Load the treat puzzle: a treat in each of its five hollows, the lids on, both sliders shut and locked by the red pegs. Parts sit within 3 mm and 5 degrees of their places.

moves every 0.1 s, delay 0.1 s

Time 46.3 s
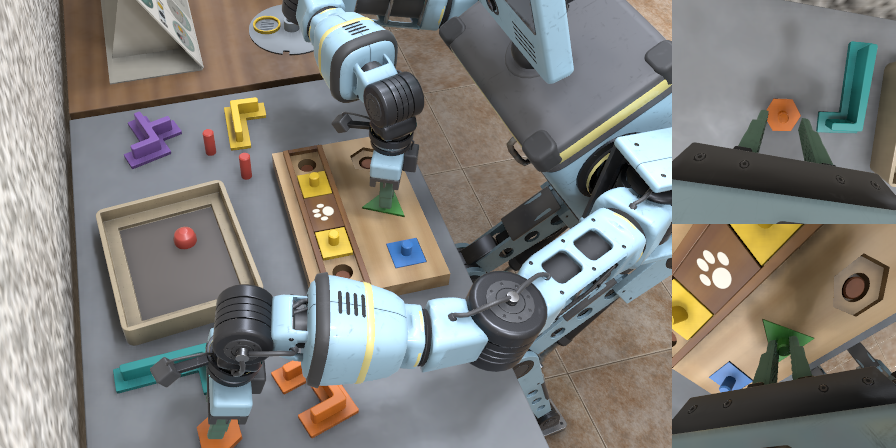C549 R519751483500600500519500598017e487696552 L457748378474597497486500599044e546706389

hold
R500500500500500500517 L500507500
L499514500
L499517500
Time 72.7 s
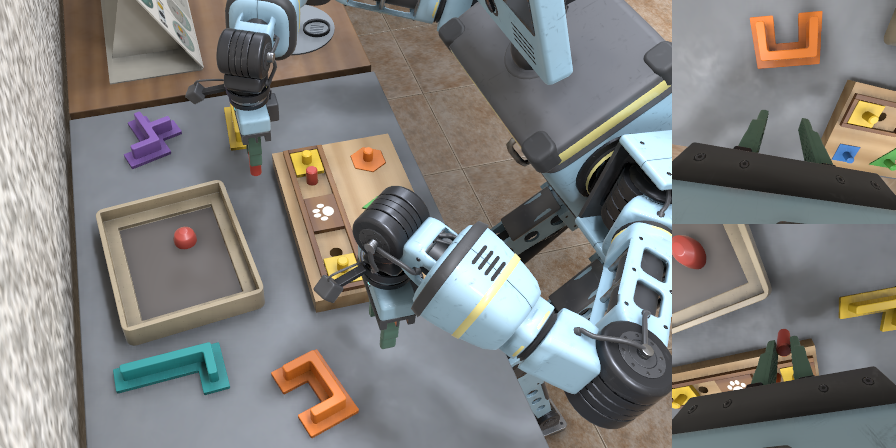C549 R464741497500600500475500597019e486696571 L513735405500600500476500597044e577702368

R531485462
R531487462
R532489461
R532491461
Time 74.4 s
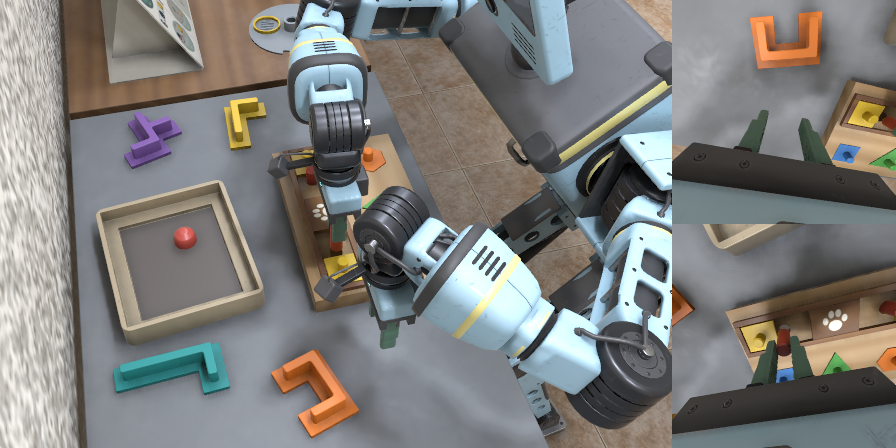C549 R497741455500600500476500597019e493692532 L513735405500600500476500597044e577702368

R500501500
R499503501
R499505501
R499505500
R499505500
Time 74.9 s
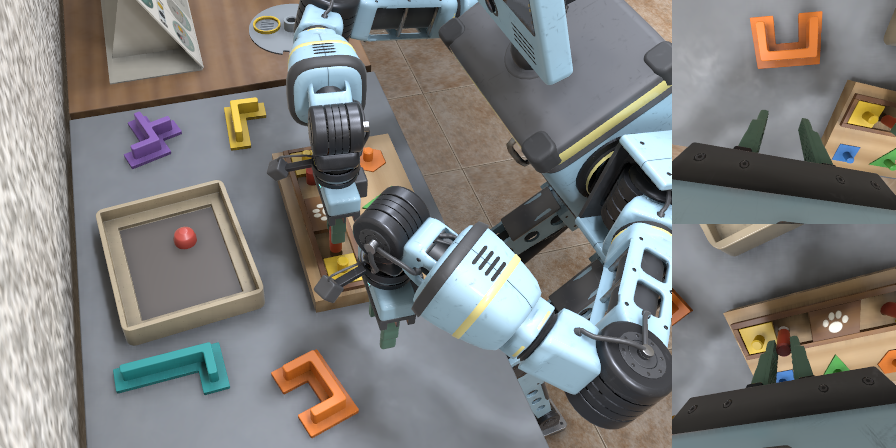C549 R497742455500600500476500597019e493693532 L513735405500600500476500597044e577702368

R500506500
R500506500
R500505500
R500505500
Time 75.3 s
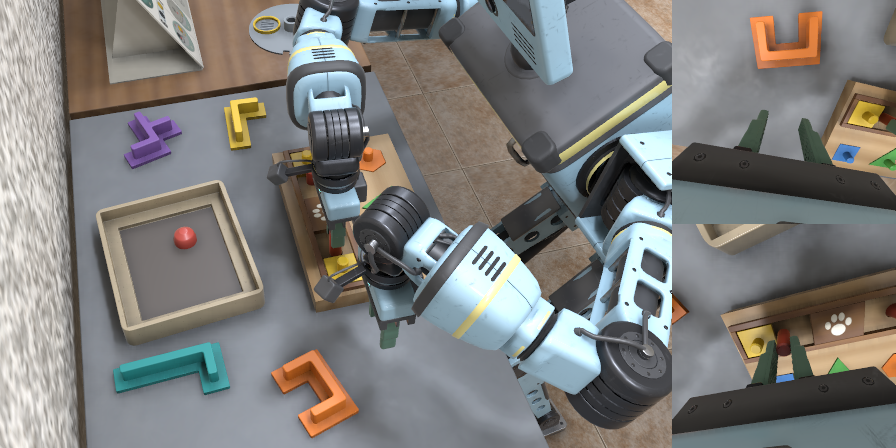C549 R497744455500600500476501597019e493694532 L513735405500600500476500597044e577702368

R500505500
R500507500
R500506500
R500505500
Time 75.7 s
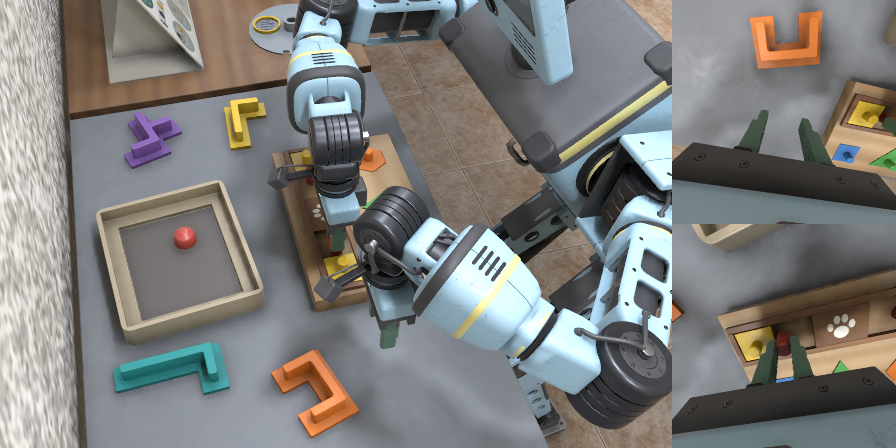C549 R497747455500600500476500597019e492695532 L513735405500600500476500597044e577702368

R500505500
R500505500
R500505500
R500504500
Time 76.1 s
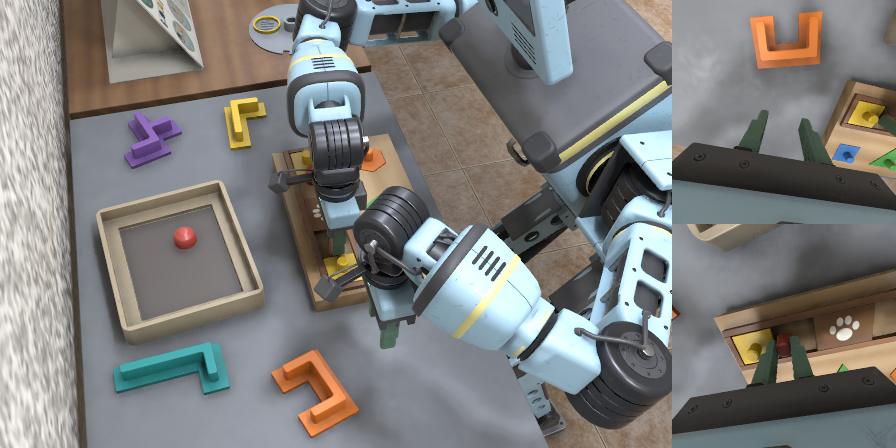C549 R497749455500600500476501597019e492696532 L513735405500600500476500597044e577702368

hold
hold
R499501500500500500511
hold
hold
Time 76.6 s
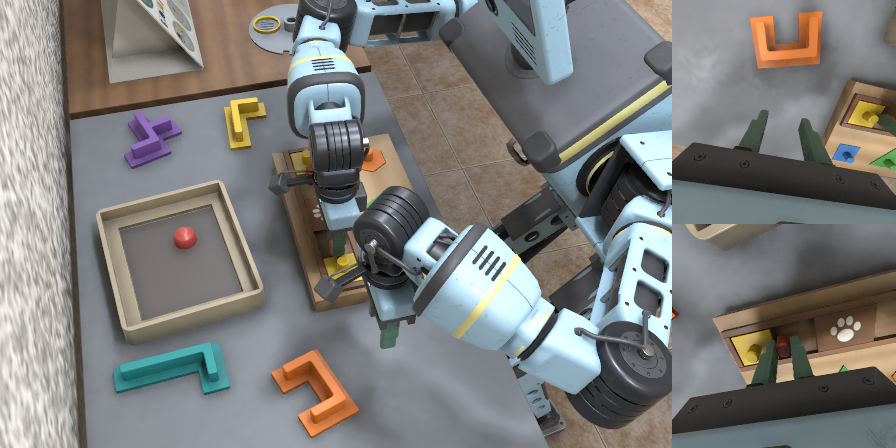C549 R497750455500600500476501597020e492697532 L513735405500600500476500597044e577702368

hold
R501495500
R501486500
R499475507500500500530
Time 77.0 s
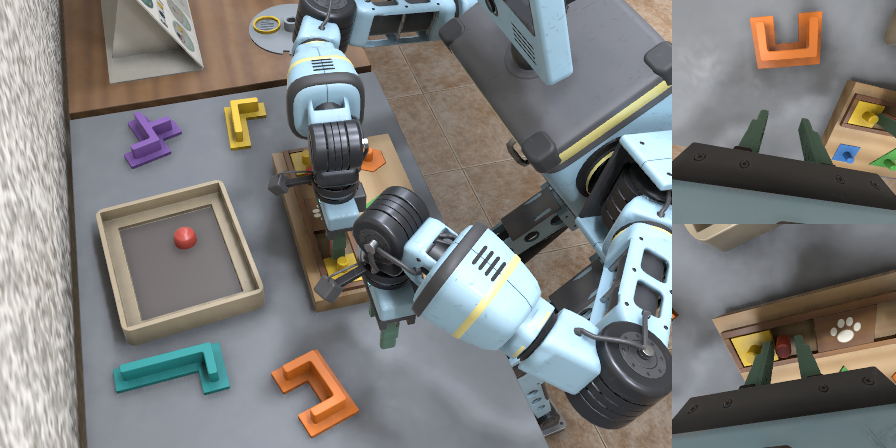C549 R497749455500600500476501597030e492697532 L513735405500600500476500597044e577702368

R497465519
R495462530e496479526
R493466537e496478533
R493472540e495485536
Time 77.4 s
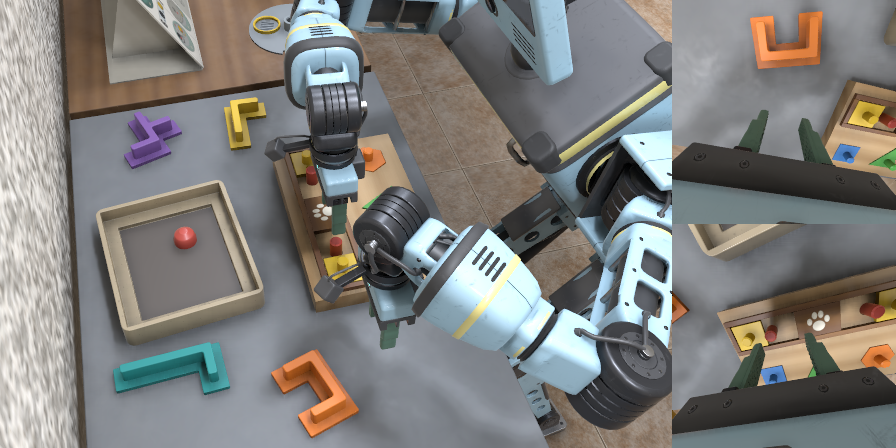C549 R496735463500600499476501597060e491690539 L513735405500600500476500597044e577702368

R493477542501500500500e495491539
R494486536e496496533
R496498524e497501522
R498504512e498503512
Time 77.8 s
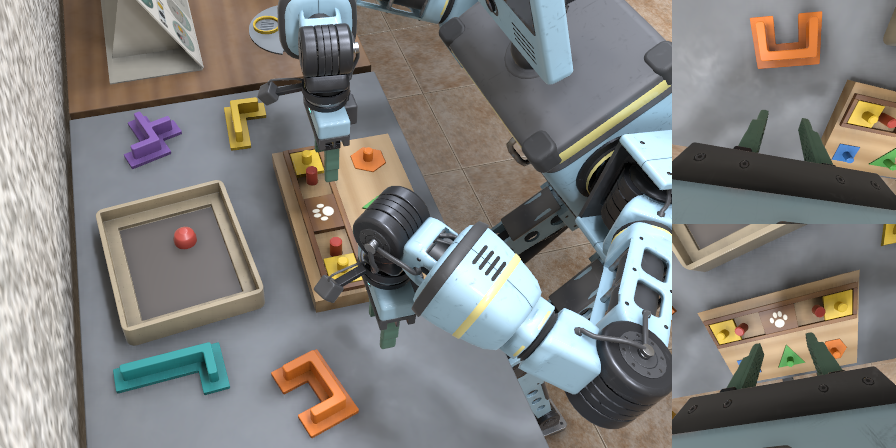C549 R493726480500600500476500597060e489685555 L513735405500600500476500597044e577702368

Re499502504
R500501500
hold
hold
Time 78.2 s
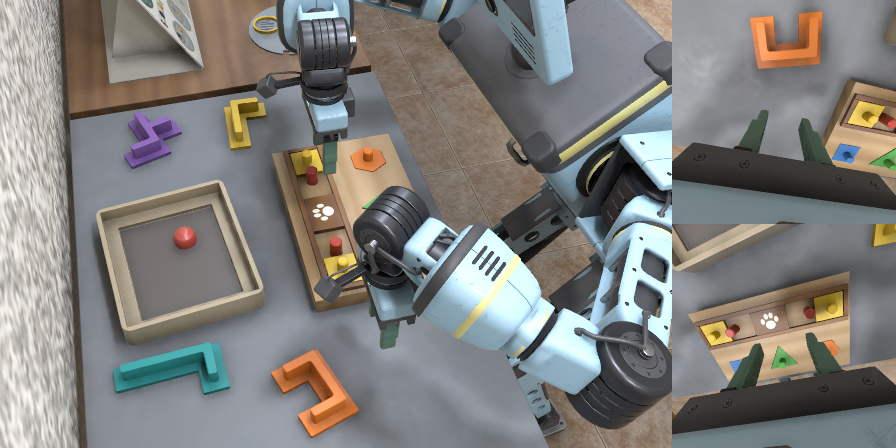C549 R493727483500600500476500597060e489686558 L513735405500600500476500597044e577702368

hold
hold
hold
hold
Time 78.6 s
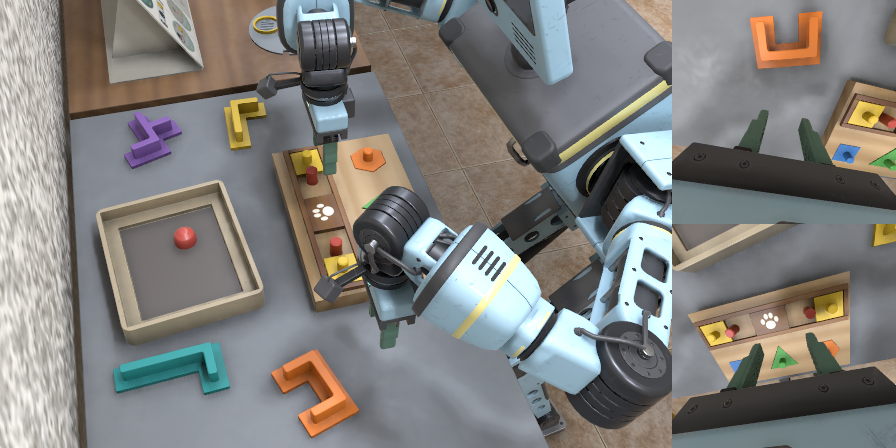C549 R493727483500600500476500597060e489686558 L513735405500600500476500597044e577702368

hold
hold
hold
hold
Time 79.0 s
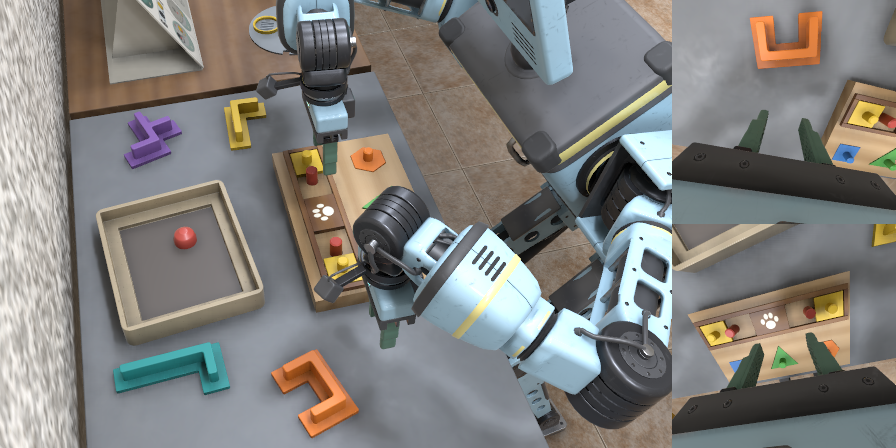C549 R493727483500600500476500597060e489686558 L513735405500600500476500597044e577702368

done
